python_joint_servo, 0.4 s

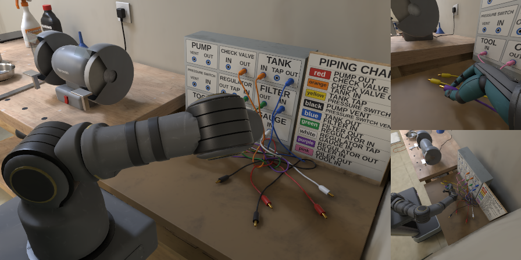R joints 58 73 55 95 8 44 -56, 472 71 37, -38 60 -70, 79 61 9, 3, tips 16 28 104, 13 49 106, 5 38 53. Torso joints 544. Base. Camera -118 -407 550, 69 51 -51, 59 -81 -1
arm.servo_j([1.008, 1.281, 0.957, 1.660, 0.136, 0.759, -0.972])
arm.gripper.move(0.003)
arm.move_thumb(0.016, 0.028, 0.104)
arm.move_index(0.013, 0.049, 0.106)
arm.move_middle(0.005, 0.038, 0.053)
torso.move(0.544)
base.move(0.000, 0.000, 0.000)

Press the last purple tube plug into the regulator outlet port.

arm.servo_j([1.161, 1.072, 1.096, 1.951, 0.266, 0.519, -0.846])
arm.gripper.move(0.000)
arm.move_thumb(0.015, 0.037, 0.102)
arm.move_index(0.015, 0.039, 0.102)
